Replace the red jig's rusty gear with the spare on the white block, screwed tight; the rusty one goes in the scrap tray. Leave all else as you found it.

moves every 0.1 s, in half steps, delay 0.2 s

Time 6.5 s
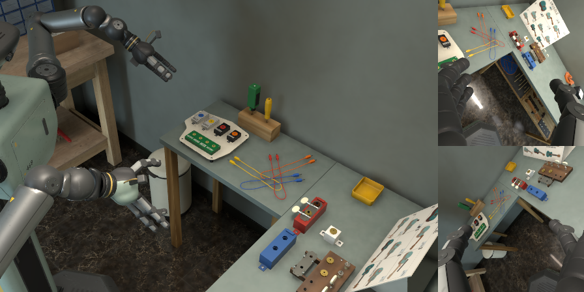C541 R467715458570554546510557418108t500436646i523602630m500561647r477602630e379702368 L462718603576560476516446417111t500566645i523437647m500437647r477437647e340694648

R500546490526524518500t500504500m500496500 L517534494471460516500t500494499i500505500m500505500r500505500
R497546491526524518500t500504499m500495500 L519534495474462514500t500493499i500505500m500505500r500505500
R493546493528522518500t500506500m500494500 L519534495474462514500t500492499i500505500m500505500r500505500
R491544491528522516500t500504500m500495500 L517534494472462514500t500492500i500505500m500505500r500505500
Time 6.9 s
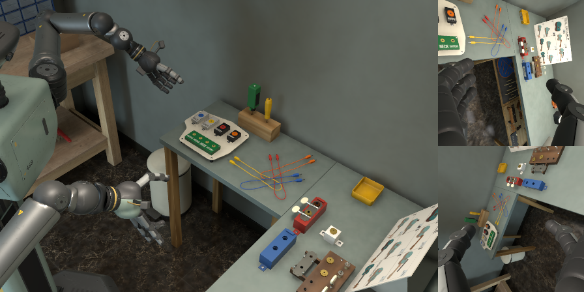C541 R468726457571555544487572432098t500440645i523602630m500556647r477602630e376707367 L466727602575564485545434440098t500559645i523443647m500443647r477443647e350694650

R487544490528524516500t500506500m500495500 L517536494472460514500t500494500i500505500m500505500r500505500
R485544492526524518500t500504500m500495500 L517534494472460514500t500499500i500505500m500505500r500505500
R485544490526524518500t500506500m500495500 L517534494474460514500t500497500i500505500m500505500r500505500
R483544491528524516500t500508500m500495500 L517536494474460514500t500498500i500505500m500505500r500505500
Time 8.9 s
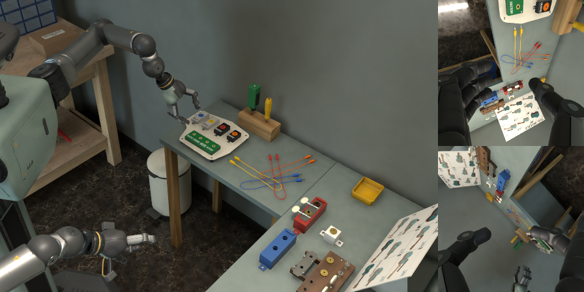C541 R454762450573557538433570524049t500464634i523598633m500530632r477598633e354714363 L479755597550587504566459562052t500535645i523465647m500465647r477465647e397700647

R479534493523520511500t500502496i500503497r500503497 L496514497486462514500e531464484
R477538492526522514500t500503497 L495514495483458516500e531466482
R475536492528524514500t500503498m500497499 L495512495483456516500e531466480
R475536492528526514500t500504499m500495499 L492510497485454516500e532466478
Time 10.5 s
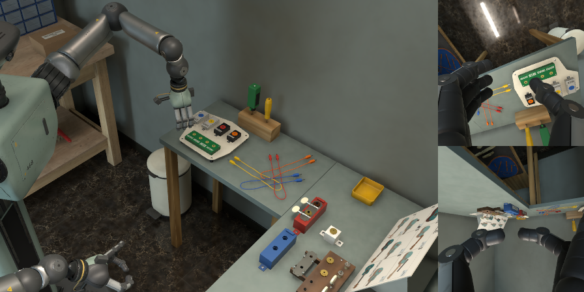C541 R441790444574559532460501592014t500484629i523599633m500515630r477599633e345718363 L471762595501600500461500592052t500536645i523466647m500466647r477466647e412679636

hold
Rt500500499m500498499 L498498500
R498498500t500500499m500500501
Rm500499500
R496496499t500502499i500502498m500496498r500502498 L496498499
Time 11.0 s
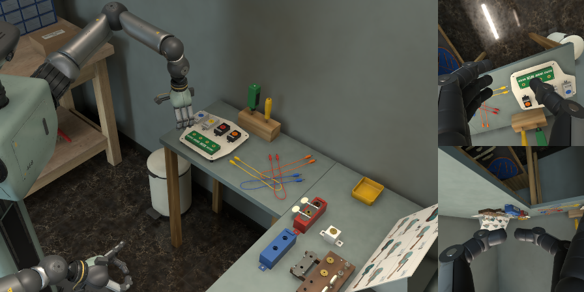C541 R441790445574559532460500592008t500485629i523599633m500511630r477599633e345718363 L470762595500600500461500592052t500536645i523466647m500466647r477466647e412679636

Rt500501500i500504496m500500501r500504496 L494496499
Rt500501501i500504496m500501501r500504496
Ri500504496r500504496
hold
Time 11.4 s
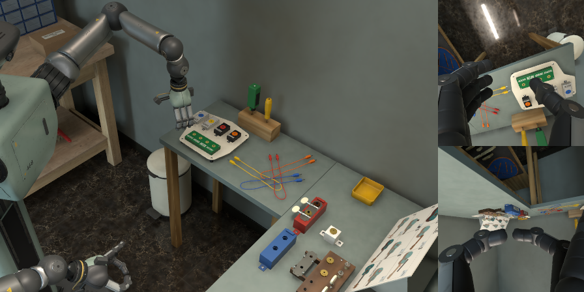C541 R441790444574559532460500592007t500486629i523598633m500511631r477598633e345718363 L470762595500600500461500592052t500536645i523466647m500466647r477466647e412679636

hold
Ri500507494r500507494 B501500501
B506501503
Ri500504496r500504496 B512502506
Ri500501499r500501499 B519504510
B526505514
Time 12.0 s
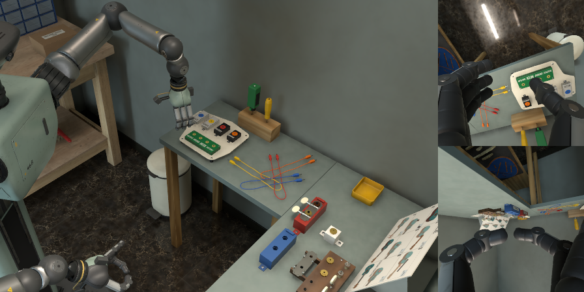C541 R442789445574559532460500592007t500486629i523603629m500511631r477603629e348718363 L470761596501600500460500592052t500536645i523466647m500466647r477466647e413679637

Ri500503497r500503497 L502502502 B533506517
Ri500503498r500503498 B538507520
B542508522
Ri500501499r500501499 B547509525
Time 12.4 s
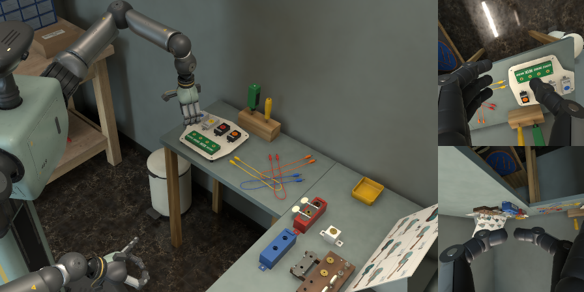C541 R458790450573559536456500590007t500486629i523601631m500511631r477601631e370718364 L480762602500600500456500590052t500536645i523466647m500466647r477466647e421679640

B551510527
B555511529
B558512531
B560512532
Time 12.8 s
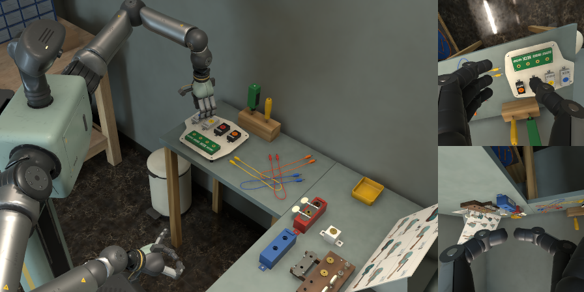C541 R484790460570559541449500586007t500486629i523603629m500511631r477603629e404718368 L493762613500600500449500586052t500536645i523466647m500466647r477466647e432679648

B560512532
B561512532
B561512533
B561512533
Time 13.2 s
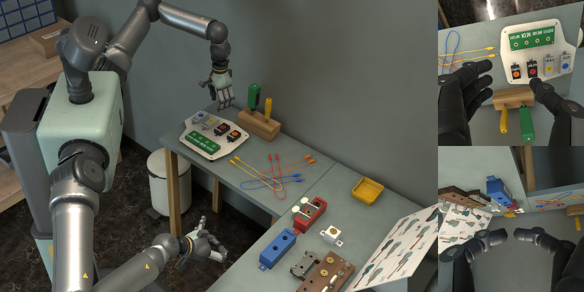C541 R516790476565559548441500580007t500486629i523603629m500511631r477603629e445718376 L510762629500600500441500581052t500536645i523466647m500466647r477466647e445679657

B558512531
B555511529
B552510528
B549510526
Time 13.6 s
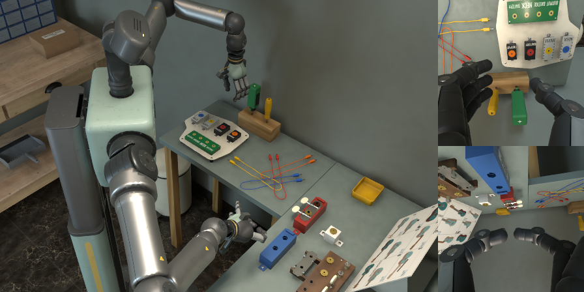C541 R545790495560559554433500574007t500486629i523603629m500511631r477603629e484718388 L525762646500600500433500574052t500536645i523466647m500466647r477466647e457679668

B545509524
B539508521
B534506518
B527505514
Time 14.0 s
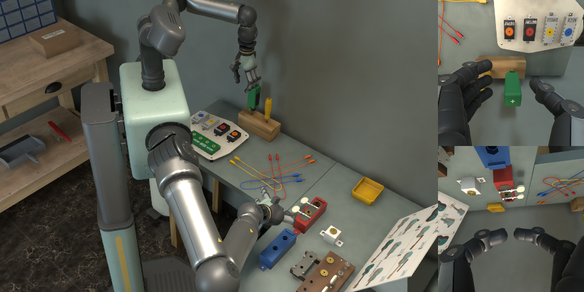C541 R567790511556559559427500569007t500486629i523603629m500511631r477603629e513718400 L534762661500600500428500569052t500536645i523466647m500466647r477466647e465679677

B522504512
B515503508
B508501504
hold
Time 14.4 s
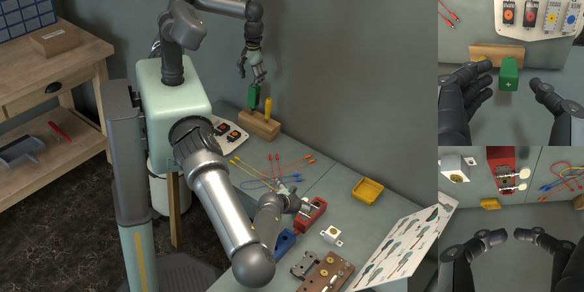C541 R578790521553559561425500566007t500486629i523603629m500511631r477603629e527718407 L539762670500600500425500566052t500536645i523466647m500466647r477466647e469679682

hold
L509510507498500500500
L523528520
L527542524498500502500
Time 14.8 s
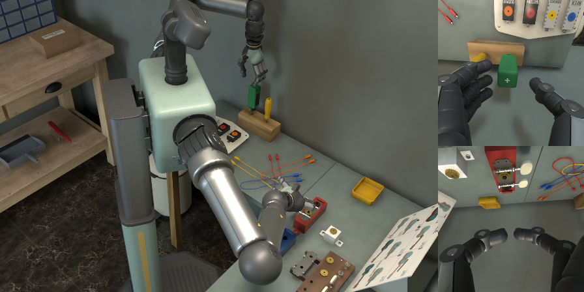C541 R579790522553559561424500565007t500486629i523603629m500511631r477603629e528718407 L540762670500600500425500566052t500536645i523466647m500466647r477466647e470679682

L523550520t500498500i500502500m500502500r500502500
L513556510498500500500t500497500
L500560502t500486497i500507499m500507499r500507499
L494562497t500497500i500503500m500503500r500503500
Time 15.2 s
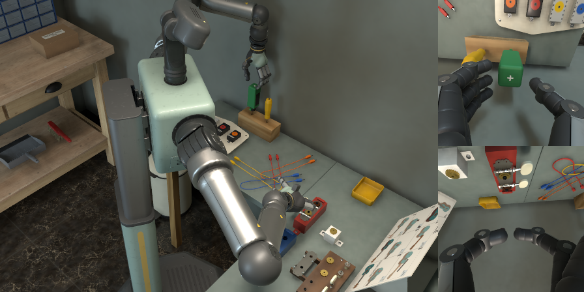C541 R579790522553559561424500565007t500486629i523603629m500511631r477603629e528718407 L546772675499600498424500566051t500535645i523467647m500467647r477467647e476682682

L496566497t500491498i500506499m500506499r500506499
L500566498t500504501i500499500m500499500r500499500e516538504
L500562498500502498500e509542505
L498552498t500505501e508534503
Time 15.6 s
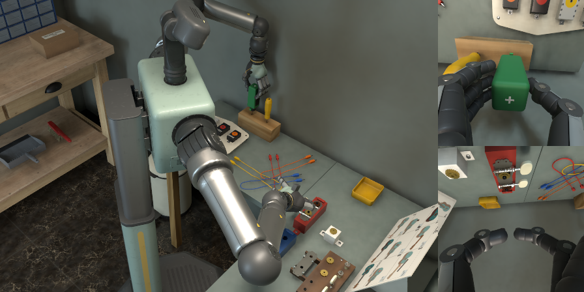C541 R579790522553559561424500565007t500486629i523603629m500511631r477603629e528718407 L545786675499600498424501566039t500528644i523472646m500471646r477472646e479688683

L498536500e508524501
L498516500t500501500e504512501
L496504499e502506500
hold
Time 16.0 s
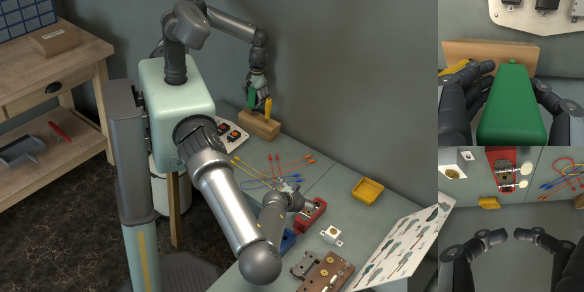C541 R579790522553559561424500565007t500486629i523603629m500511631r477603629e528718407 L546797675499600498425501566045t500533645i523470646m500470646r477470646e480694683

Lt500498500i500501500m500501500r500501500
Lt500495500i500504500m500504500r500504500
hold
Lt500495500i500504500m500504500r500504500
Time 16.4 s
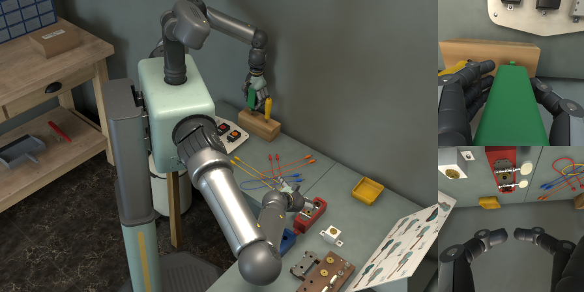C541 R579790522553559561424500565007t500486629i523603629m500511631r477603629e528718407 L545797675500600498425501566044t500532645i523470646m500470646r477470646e479694683

Lt500501500i500504500m500499500r500504500
Lt500501500i500504500r500504500
Lt500498499i500499500m500501500r500499500
Lt500485496i500504499m500507499r500504499
Lt500473491i500511497m500514497r500511497
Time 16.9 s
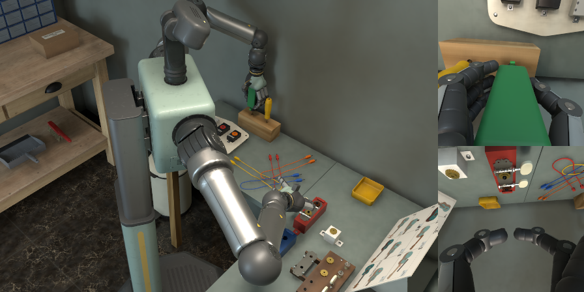C541 R579790522553559561424500565007t500486629i523603629m500511631r477603629e528718407 L545797675500600498425501566042t500531645i523475646m500471646r477475646e479694683

Lt500467486i500517495m500518495r500517495
hold
Li500517495m500519495r500517495
hold
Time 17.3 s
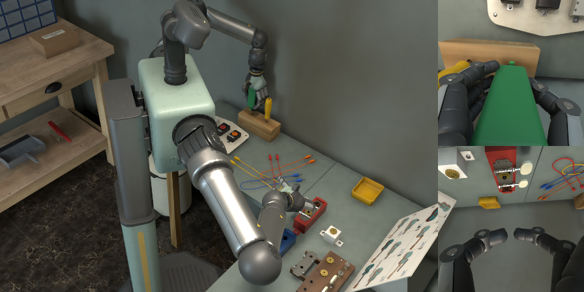C541 R579790522553559561424500565007t500486629i523603629m500511631r477603629e528718407 L545797675500600498425501566036t500527644i523476646m500473646r477476646e479694683

L498498498
hold
Rt500502500m500498500 L498496498
Rt500505500m500495500 L498488500
Rt500505500m500495500 L498476500
Rt500505500m500495500 L498462500
Rt500504500 L498448500
Rt500501499i500499501m500497498r500499501 L500440500
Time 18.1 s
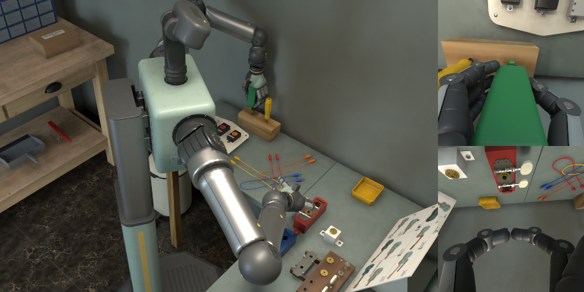C541 R579790522553559561424500565000t500491629i523603629m500507631r477603629e528718407 L545793675500600498425501566036t500527644i523476646m500473646r477476646e478693684

Rt500502498i500496503m500495497r500496503 L498438500
Ri500495504r500495504 L498442500
Ri500495504m500496498r500495504 L500446500
Ri500494505r500494505 L498452500500512500500
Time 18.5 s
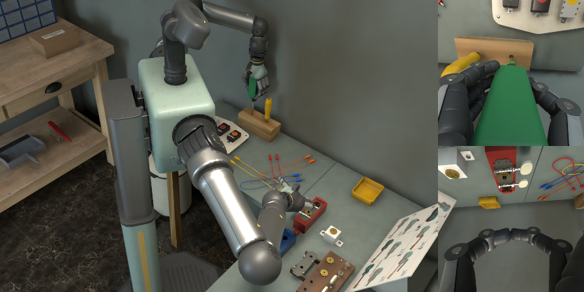C541 R579790522553559561424500565000t500492629i523599632m500505631r477599632e528718407 L545780675500600498425502566036t500527644i523476646m500473646r477476646e476690684

Ri500494505r500494505 L496458497500526500500e503478494
L496464487500538500500
Rt500501499i500498501m500497498r500498501 L494470475500546500500
Ri500501499r500501499 L490480460500548500500
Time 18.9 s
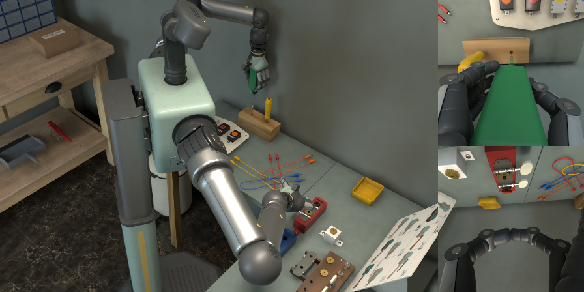C541 R579790522553559561424500565000t500492629i523593637m500505631r477593637e528718407 L545772675500600498438502578036t500527644i523476646m500473646r477476646e475686683

Ri500500499r500500499 L487490452500550500500
Ri500498501r500498501 L488496448500550500500
L488498448500552500500
L488496448500552500500e509490497
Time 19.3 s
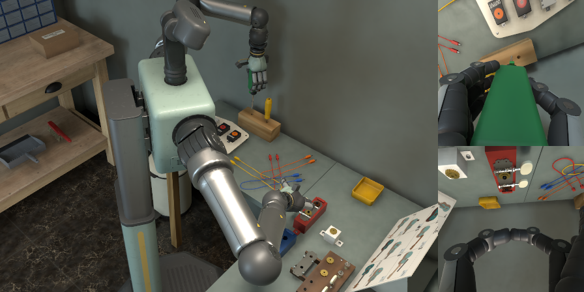C541 R579790522553559561424500565000t500491629i523592637m500505630r477592637e528718407 L543770665500600498471502596036t500527644i523476646m500473646r477476646e475685683

Rt500501499 L487496450498550498500e509490495
L488496448498550498500e509488495
L488496446500550500500
L497496441500550500500
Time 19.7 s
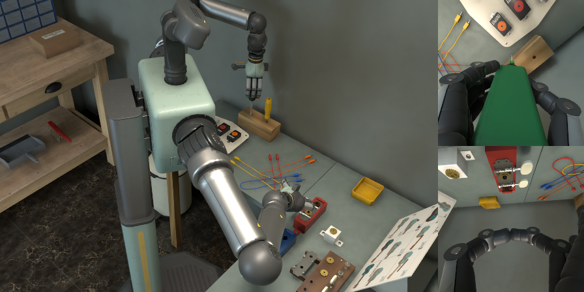C541 R579790522553559561424500565000t500491629i523591638m500505630r477591638e528718407 L541769653500600498510502599036t500527644i523476646m500473646r477476646e476683682

Rm500498499 L510498433498550500500
L526498421498550500500
L538498407500552500500e585470462
L549500400500550500500e597468450
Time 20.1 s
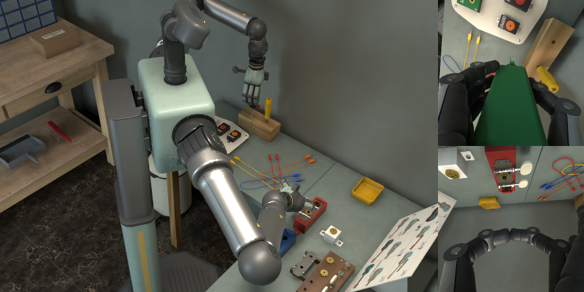C541 R579790522553559561424500565000t500491629i523591638m500505630r477591638e528718407 L544769639500600498548502588036t500527644i523476646m500473646r477476646e486680679

L556500397498548498500e598474440
Rt500501499 L558500393498550498500e597480432
L556500397498548498500e592486425
L556500397498548500500e587490422
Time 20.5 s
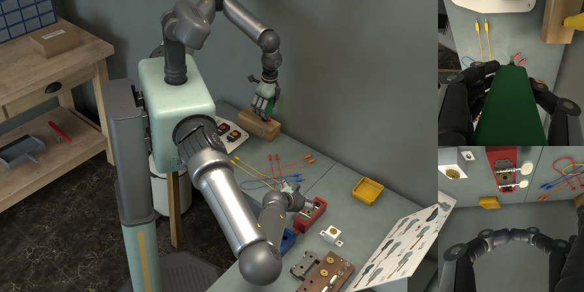C541 R579790522553559561424500565000t500491629i523591638m500505630r477591638e528718407 L556770617500600499577501564036t500527644i523476646m500473646r477476646e507674666

L558498397498550500500e582492413
L558500397498550498500e574494408
L556500399500548498500e567496405
L556500399500548498500e560500400
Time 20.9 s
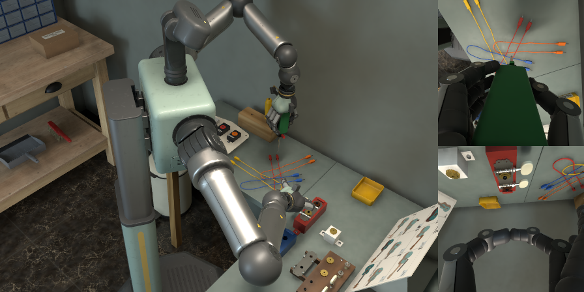C541 R579790522553559561424500565000t500491629i523591638m500505630r477591638e528718407 L570771594499600498595501530036t500527644i523476646m500473646r477476646e526672647

L558498397498548498500e553502393
L556498399498548498500e542502393
R499498504 L555500401498550498500e535504386
R508498513 L550504406498548498500
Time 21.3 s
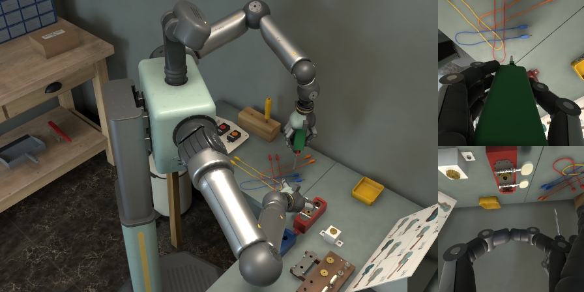C541 R579790522553559561424500565000t500491629i523591638m500505630r477591638e528718407 L584771571499600498600501494036t500527644i523476646m500473646r477476646e538672624

R521500523 L545508414498546498500
R528500528 L535514430498542498500
R528500528500502500500 L524522447500538498500
R526500530 L517524456500538498500
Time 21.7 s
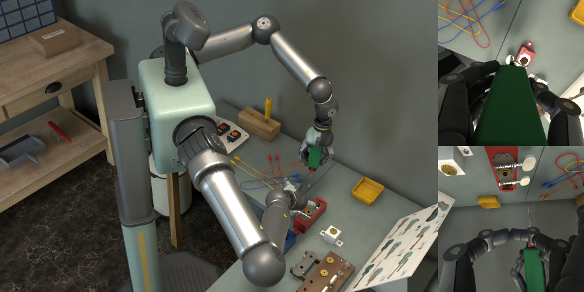C541 R584790526553559561424500565000t500491629i523591638m500505630r477591638e532722410 L594774552499600498591500460036t500527644i523476646m500473646r477476646e542675601

R524500530 L512524459498534498500
R524500526 L509520467498528498500
R521500521 L506514477500522498500e504528470
R512498514 L502506488e504522484
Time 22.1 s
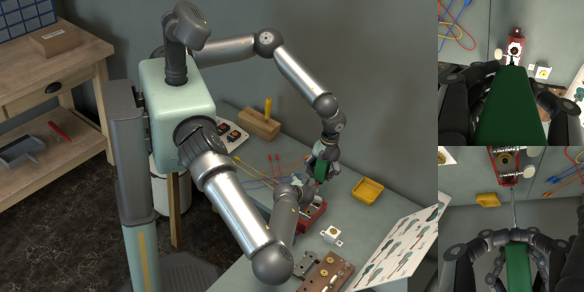C541 R590791532553559561425500566000t500491629i523591638m500505630r477591638e537727414 L598780543499600498578499438036t500527644i523476646m500473646r477476646e543679589

hold
hold
L495496503498500500500
hold
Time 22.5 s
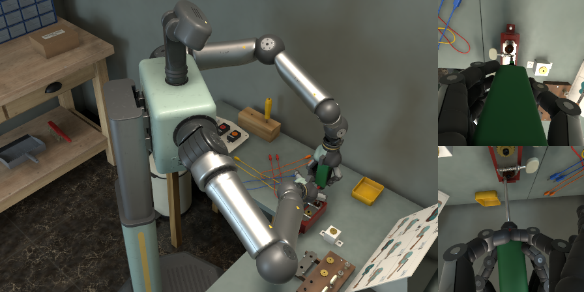C541 R592791533554559561425500566000t500491629i523591638m500505630r477591638e539728416 L599781541500600498575499434036t500527644i523476646m500473646r477476646e544681588

L498496502
hold
hold
L495496503
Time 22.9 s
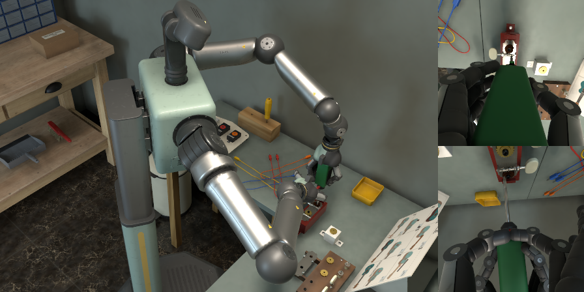C541 R592791533553559561425500566000t500491629i523591638m500505630r477591638e539728416 L599781541500600498575499434036t500527644i523476646m500473646r477476646e544682588

R497498504 L495496505
hold
hold
hold
R498504500
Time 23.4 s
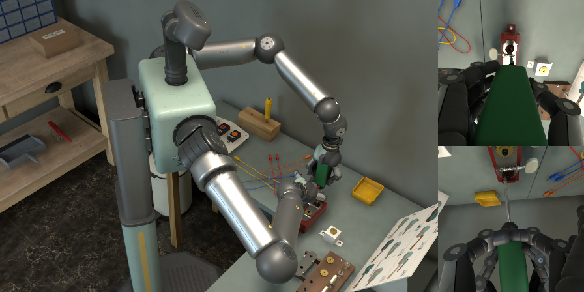C541 R592791533554559561425500566000t500491629i523591638m500505630r477591638e539728416 L599781541500600498575499434036t500527644i523476646m500473646r477476646e544681589

R500508498
R502506502 Lt500469487m500519493
R505500509
R506498511
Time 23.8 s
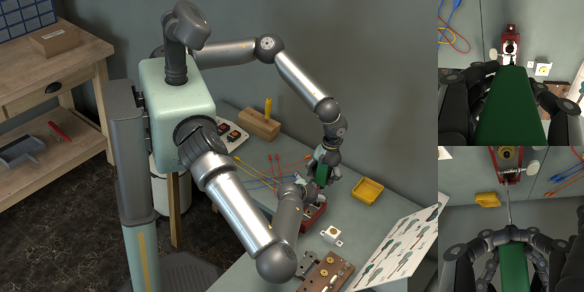C541 R592792533553559561425500566000t500491629i523591638m500505630r477591638e539729416 L599781541500600498575499434036t500527644i523476646m500473646r477476646e544681589

R507496509
R503496509t500502499i500501500m500497498r500501500
R501498506t500504498i500498501m500493496r500498501 L496496501
Rt500505497i500494504m500492495r500494504
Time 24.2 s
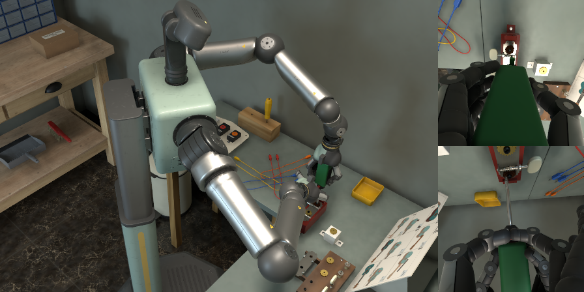C541 R594792535554559561425500566000t500491628i523591638m500505630r477591638e540730417 L599781541500600498575499434036t500527644i523476646m500473646r477476646e544681589

R496498499t500505498i500494504r500494504
R491498495i500493504m500493496r500493504
R487500492t500505498m500492496
R488498496t500503499i500495502m500495498r500495502 L500496510
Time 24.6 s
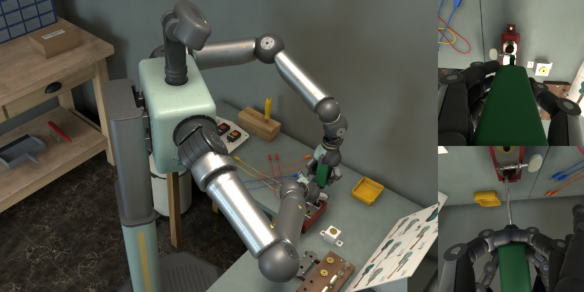C541 R594792535554559561425500566000t500492628i523585642m500505630r477585642e540730417 L599781542500600498575499434036t500527644i523476646m500473646r477476646e544681589

R491498503t500500499i500498501m500498499r500498501 L503498519
R491498505t500500499i500503498r500503498 L501500518
R491498505i500506497m500498498r500506497 L500500514
Ri500507496r500507496
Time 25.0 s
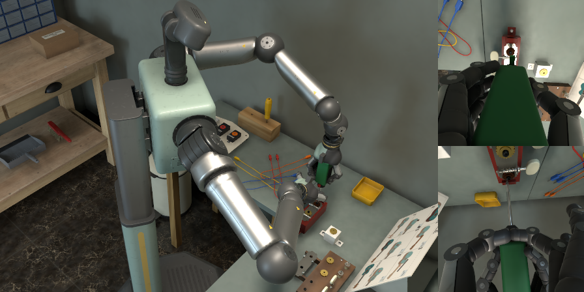C541 R592792534554559561425500566000t500491628i523582643m500505631r477582643e539729417 L600782544500600498575499434036t500527644i523476646m500473646r477476646e544681590

Ri500506497r500506497
hold
Ri500502498m500498499r500502498
Ri500501499r500501499
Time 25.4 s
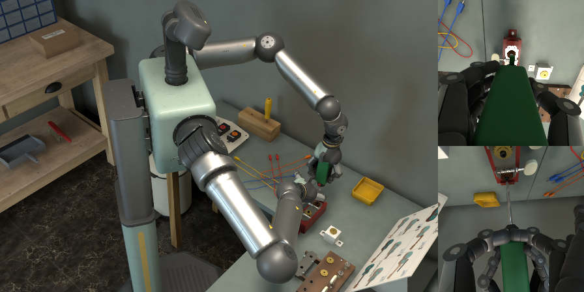C541 R592792534554559561425500566000t500491628i523590639m500505630r477590639e539729416 L600782545500600498575499434036t500527644i523476646m500473646r477476646e544682591

L498502502
L498506502
L496510501
L496510501
L496510501
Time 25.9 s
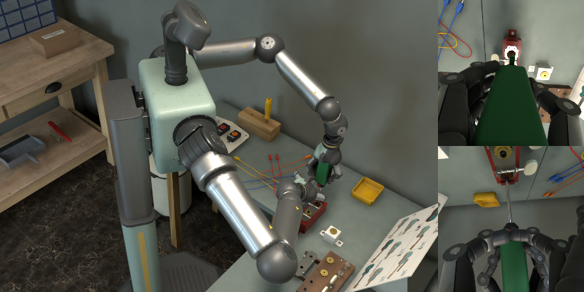C541 R592792534554559561425500566000t500491628i523590638m500505630r477590638e539729417 L600783545500600498575499434036t500527644i523476646m500473646r477476646e545683591

L496512501
hold
L498512502
Rm500499499
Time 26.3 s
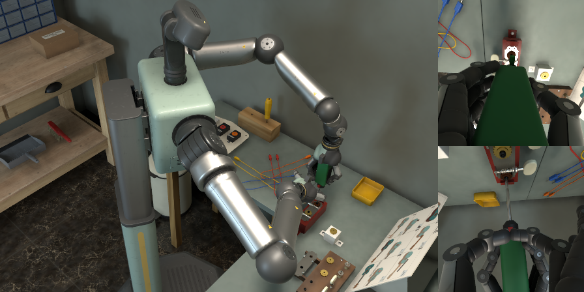C541 R591792534554559561425500566000t500491628i523590638m500505630r477590638e539729417 L600784545500600498575498434035t500527644i523476646m500473646r477476646e545683590

L496514501
hold
Rm500498499 L494512501t500468486m500517496
hold
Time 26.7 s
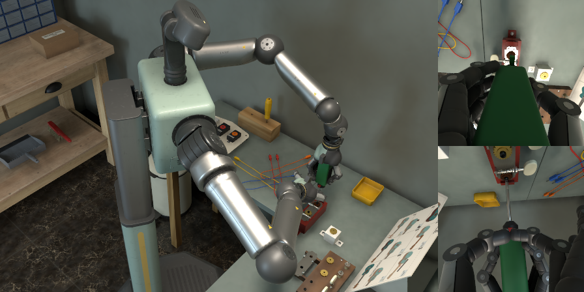C541 R592792534554559561425500566000t500491628i523590638m500506630r477590638e539730417 L600784545500600498575498434035t500527644i523476646m500473646r477476646e545683590

hold
L496512501
hold
hold
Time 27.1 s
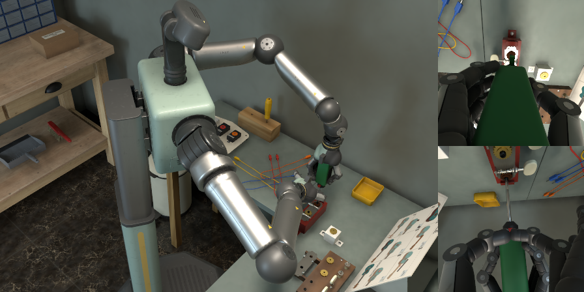C541 R592792534554559561425500566000t500491628i523590638m500506630r477590638e539730417 L600783545500600498575498434036t500526644i523476646m500473646r477476646e545683590

L494512501
hold
hold
hold
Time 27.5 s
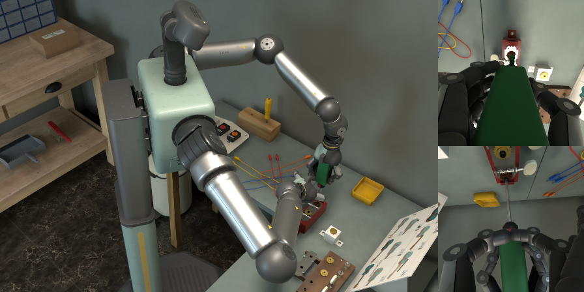C541 R592792534554559561425500566000t500491628i523590638m500506630r477590638e539730417 L600783545500600498575498434036t500526644i523476646m500473646r477476646e545683590

L496512501
hold
Rm500497499
hold
